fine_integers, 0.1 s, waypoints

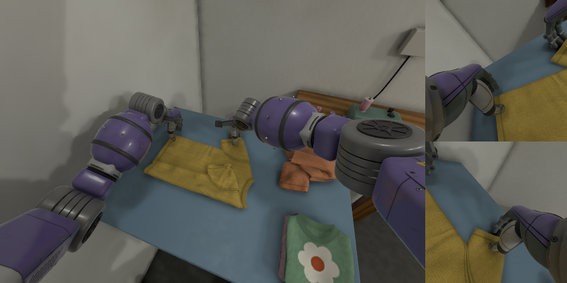R 650 -1 16, -4 0 -100, 99 15 -4, 23, tips 15 28 125, 21 68 126, 4 65 125, -12 64 122. L 625 216 43, 0 0 -100, -100 6 0, 39, tips 15 -19 124, 21 -74 125, 4 -74 125, -13 -74 122. Base. Head 8 48. Camera 151 11 544, 66 9 -74, 14 -99 0
65036,-122,1594,-20267,-23565,469,2302,1489,2829,12473,2058,6805,12581,399,6458,12530,-1207,6431,12192,62463,21600,4258,21558,-22849,-64,3938,1513,-1949,12401,2099,-7390,12528,426,-7384,12488,-1261,-7385,12163,0,0,0,1389,8361

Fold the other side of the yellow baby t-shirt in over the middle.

64445,-288,1297,-20338,-23467,609,759,1517,3629,12429,2062,5746,12555,399,5668,12536,-1208,5472,12199,62478,21584,4314,21530,-22793,-168,3983,1516,-1902,12381,2103,-7448,12454,424,-7451,12551,-1260,-7392,12161,-1,23,-2,1419,8348
